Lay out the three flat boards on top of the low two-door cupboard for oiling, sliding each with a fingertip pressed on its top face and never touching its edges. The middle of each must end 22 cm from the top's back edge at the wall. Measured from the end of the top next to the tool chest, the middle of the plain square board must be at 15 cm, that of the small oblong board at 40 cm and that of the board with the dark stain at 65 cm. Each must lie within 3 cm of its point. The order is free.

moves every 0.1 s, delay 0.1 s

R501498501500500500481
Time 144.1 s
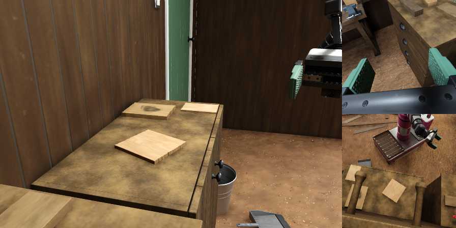C520 R558532349447529421417500556094e608525386

R498500504500501499500
R493501510501502498462
R485503518503505496500
R479505525505507493476
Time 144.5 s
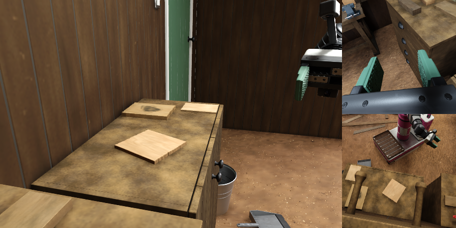C520 R555533352445532423419502558056e606525388

R472508533506509491500
R467511540506510490481
R463512543507511489500
R463513544507512488482
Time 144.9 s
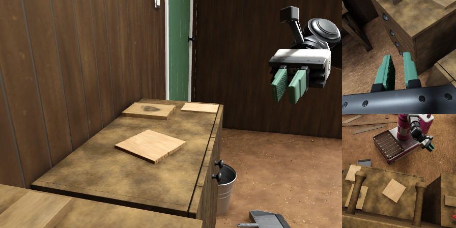C520 R542537366441546433428507569018e595523396

R463513545508512488500
R464514544507512489500
R463514544507511489500
R464515544507511489500
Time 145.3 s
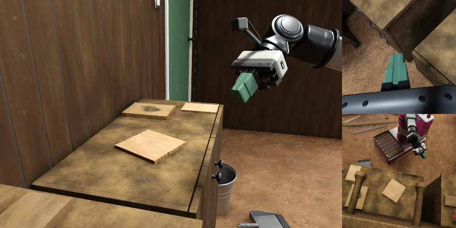C520 R526544386440563450443511581000e581521406

R464516543507511489500
R464517543507511490500
R464517543507510490500
R465517543507510490500
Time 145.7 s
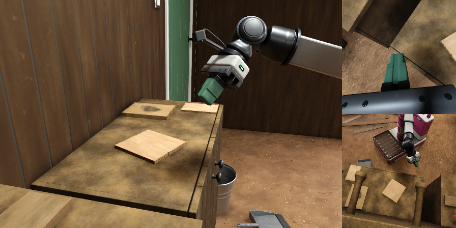C520 R513551401444574463455510589000e564521415

R466519543506510490500
R466521542506510491500
R467522541506509491500
R467522540506508492500
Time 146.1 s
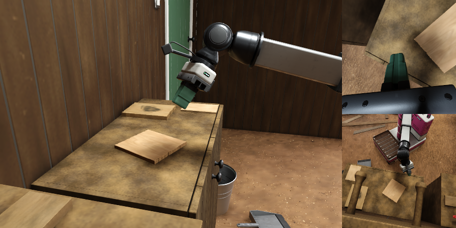C520 R499559418450583477469508595000e548524424

R468525540506508492500
R469528539505508492500
R470530537505508492500
R472534535505507493500
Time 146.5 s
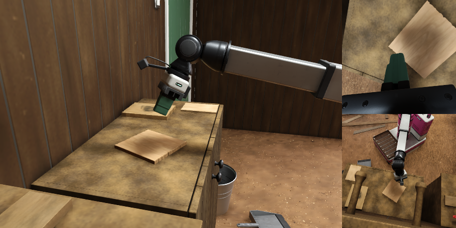C520 R485573435459591489481503598000e531531434

R476535529504506494500
R483534523503506495500
R489530515503504497500
R494524509502502498500
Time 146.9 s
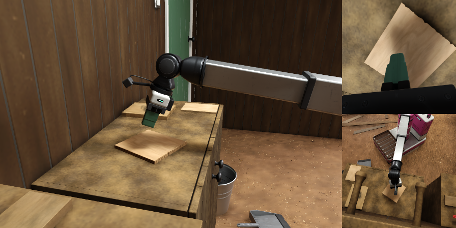C520 R479585443464593495488501599000e520543439

R498517505
R500510502
R501504501
hold
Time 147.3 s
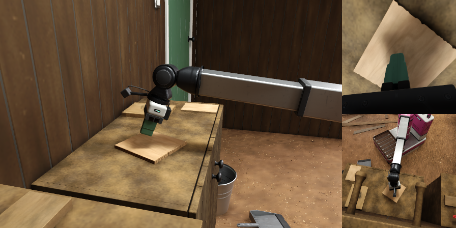C520 R478590444465594496488500599000e519548440

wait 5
R501497501
hold
hold
hold
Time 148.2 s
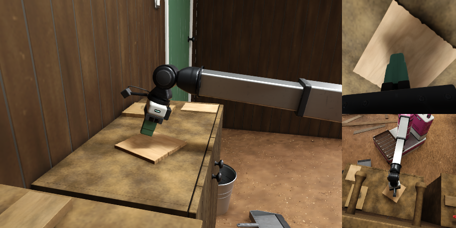C520 R478590444465594496488500599000e519547440

hold
R501501500
R501504500
R501505501
R500505501
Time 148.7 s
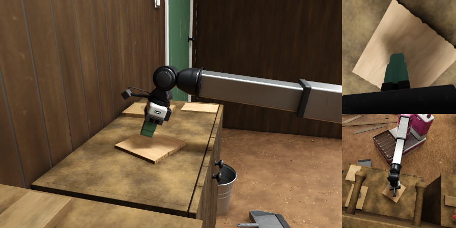C520 R478592444465594496488500599000e520549440

R500505501
R500505500
R501505501
R501505501
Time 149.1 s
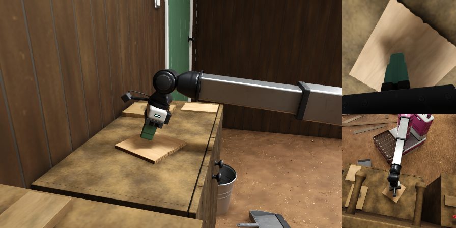C520 R478594444465594496488500599000e519551440

R501504501
R501504500
R501504500
R500505501
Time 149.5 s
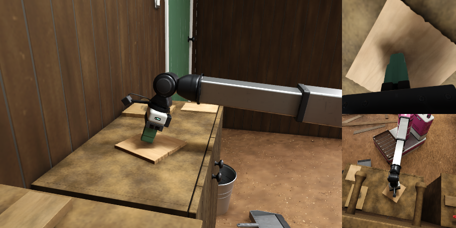C520 R478597444465594496488500599000e520553440

R500504501
R500499501
hold
hold
hold
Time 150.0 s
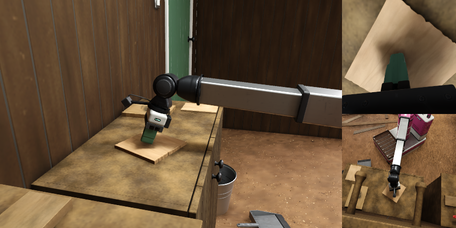C520 R478597444465594496488500599000e519554440

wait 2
R501499500
R500501499
R499502495
R497502487
R495502479
R493502472
R491502467
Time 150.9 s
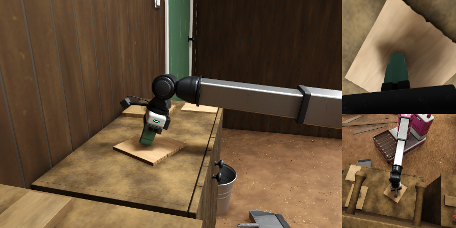C520 R477597439465594496488499599000e518554434

R491502465
R491502465
R491502465
R491502466
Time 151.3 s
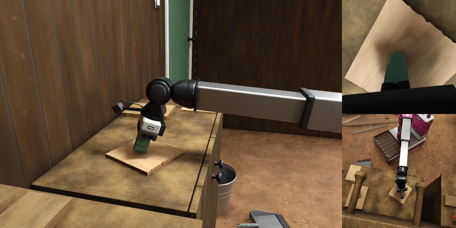C520 R473597426465594496488499599000e514554422

R492502470
R494502476
R496502483
R497502488
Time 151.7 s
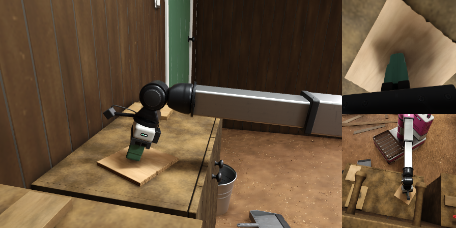C520 R470597416465594497488499599000e512554413

hold
hold
hold
R501493501499501500500
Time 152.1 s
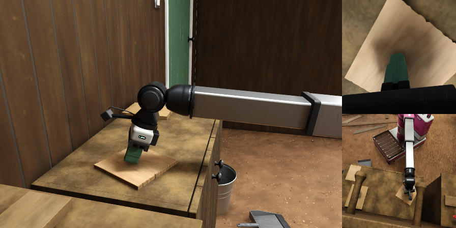C520 R470597414465594496488499599000e511554412

R503485506
R508478517499502501500
R513477528500502501500
R518479540500502500500
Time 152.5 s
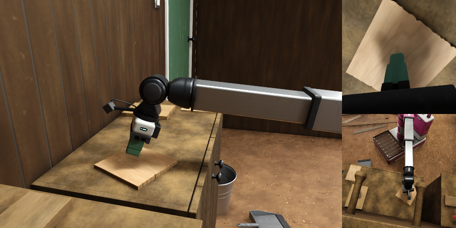C520 R472591420465593497491500600000e514548417

R522482549500502500500
R524485554500503500500
R525488554500503500500
R524491554500503500500
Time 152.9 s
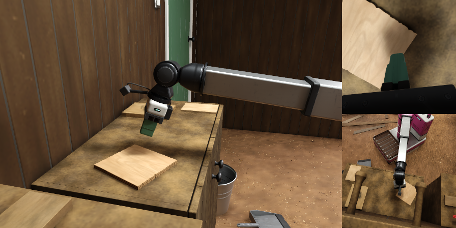C520 R483584442465594498495500600000e523543435

R525493556500503500500
R525494555
R525495555500502500500
R524496555500503500500
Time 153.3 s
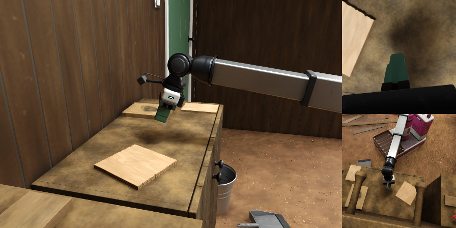C520 R493583464465594499498500600000e532541454

R525497555500503500500
R525497555500503500500
R525498555
R524499555500502500500
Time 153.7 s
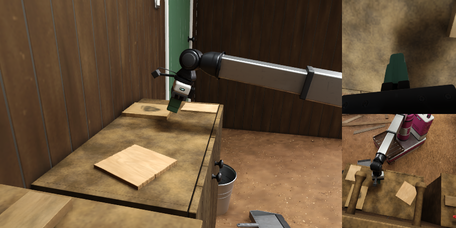C520 R501582483465593500501501600000e541540473

R524501555500502500500
R525502555500502500500
R525502555500502500500
R525503555500502500500
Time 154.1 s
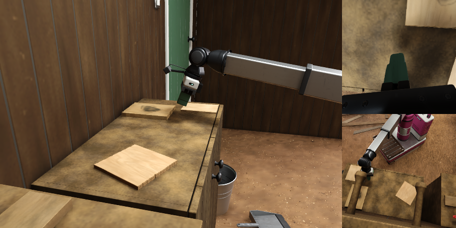C520 R511583505464593500503501600000e550541493

R524504555501502500500
R525507554501502500500
R524508553500502500500
R522510548
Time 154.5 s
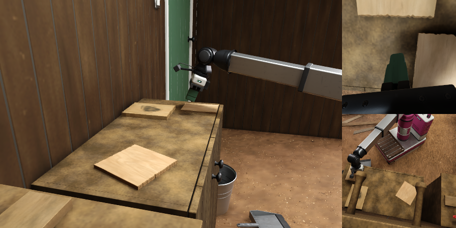C520 R521586526464593502506501600000e559544511

R518510540500501500500
R514511529
R510511521
R505509512
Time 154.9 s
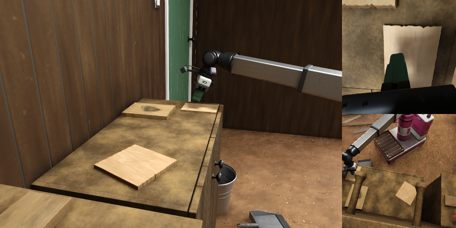C520 R527591539464593502507501600000e564548523

R502507506
hold
R501501500
R501499500500501500500
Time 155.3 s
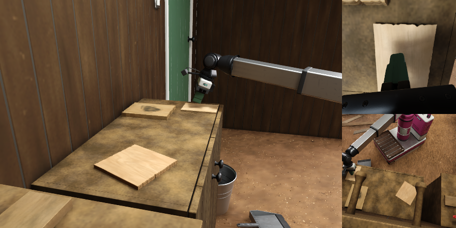C520 R528593541464593502507501600000e565550524

hold
hold
R501504501
R502509502
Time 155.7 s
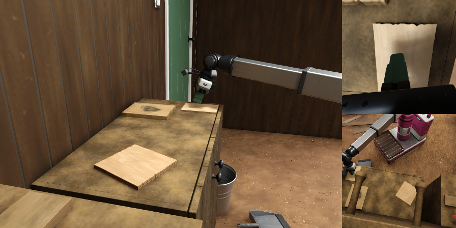C520 R528594541465593502508501600000e565551524

R502511502
R502509502
R501506500
R499504498
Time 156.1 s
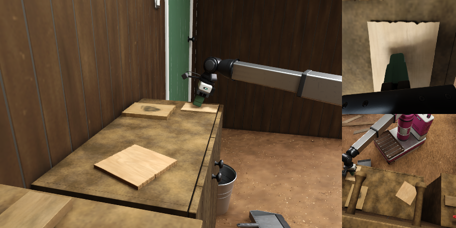C520 R528598541464593502508500600000e565554525

R496502492
R493502485
R490502476
R488502469
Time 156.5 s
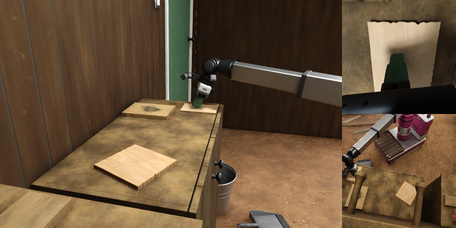C520 R526598536465594503508500600000e563555520

R487502462
R488502459
R490502457
R492502457
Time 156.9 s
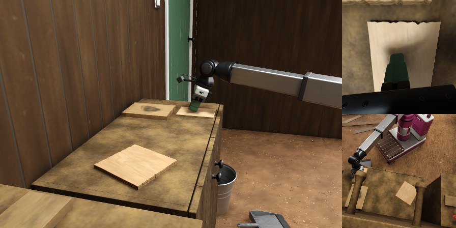C520 R521598519465594503508500600000e559555506

R492502456
R492502456
R491502456
R490502457
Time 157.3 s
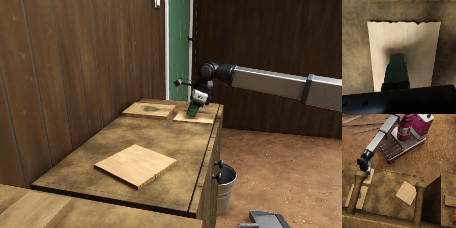C520 R518598505465594503508500600000e557555491

R487502457
R484502459
R480502461
R476502464
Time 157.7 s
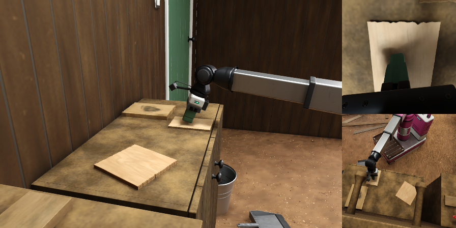C520 R512598489465594503508500600000e552555477

R471502468
R466502473
R462502479
R460502485
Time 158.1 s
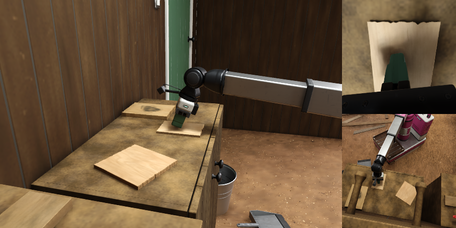C520 R500598478465594503508500600000e540555467

R462502491
R468502496
R477502499
R485502500
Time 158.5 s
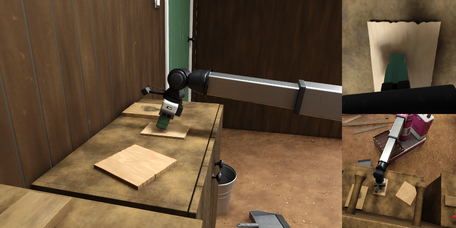C520 R487598476465594502508500600000e528554466

R492502500
hold
hold
R498494502
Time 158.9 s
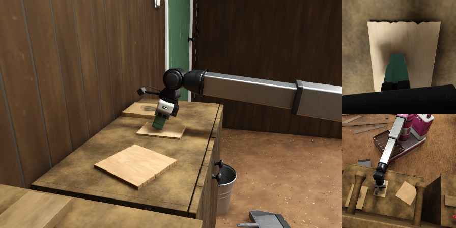C520 R485598476465594502508500600000e526554466

R497485506500501501500
R495477517500502501500
R493475528500503501500
R489477541500504501500
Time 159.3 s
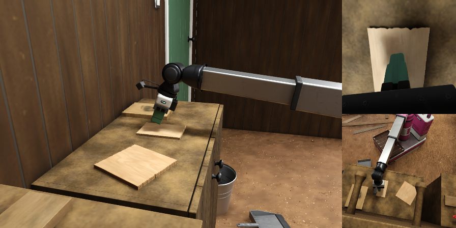C520 R483591482464593503510500599000e524548471

R486481551500504501500
R484486557500504501500
R484491558500504501500
R485495558501504501500
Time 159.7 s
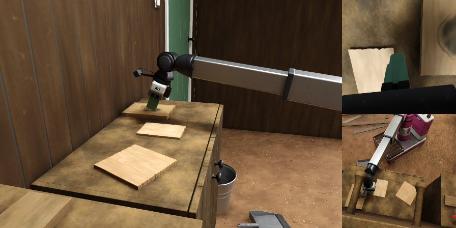C520 R477585506463593505516501599000e518543490

R485498556501504501500
R486502551
R488506543500502500500
R492509532500502500500
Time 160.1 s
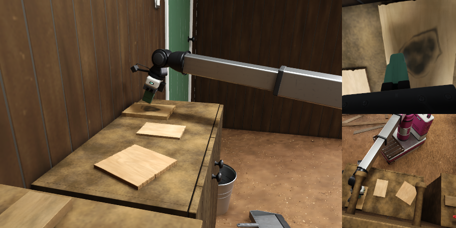C520 R471587525463593507520500598000e512544508

R495510522
R498509512
R500507506
R500503501
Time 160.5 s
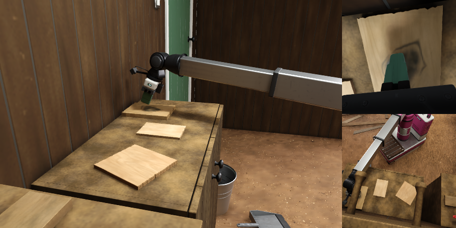C520 R470591529463593508521500598000e510548514

hold
hold
R501499501
hold
hold
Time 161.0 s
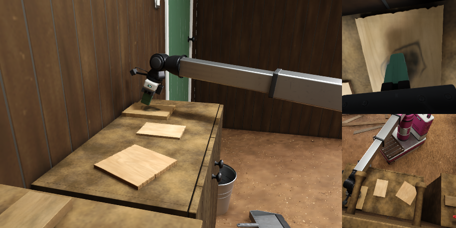C520 R470591530463593508521500598000e510549514

R502503501
R502508502
R503510503
R502507503
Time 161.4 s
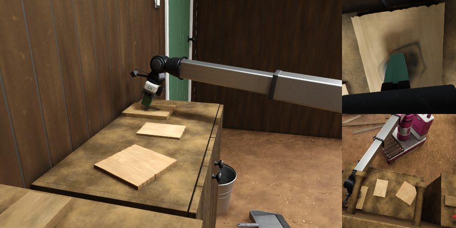C520 R471594530463593508521500598000e511551514

R503505502
R504503501
R509502502
R515502503
